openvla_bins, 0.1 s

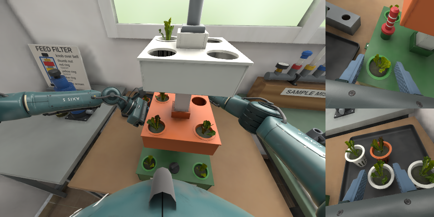R -35 -46 647, -80 36 48, 14 -66 73, 52. L -24 58 493, 77 49 41, -3 68 -74, 61. Base. Head 0 42. Camera 467, 0 -74 -67

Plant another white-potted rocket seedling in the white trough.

128 127 127 128 128 128 116 127 128 128 128 128 128 156 128 128 128 128 128
